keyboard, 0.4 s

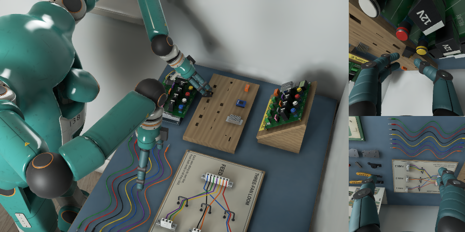R -13 1096 1004, 0 100 0, 24 0 97, 126, tips 0 -75 146, 12 74 147, -12 74 147. L 166 1302 1566, 65 76 4, -31 22 92, 30, tips 0 24 146, 12 -23 147, -12 -22 147. Base. Camera 1357, 3 68 73, 100 -5 0

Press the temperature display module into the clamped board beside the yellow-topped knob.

L> f10 w1 x1
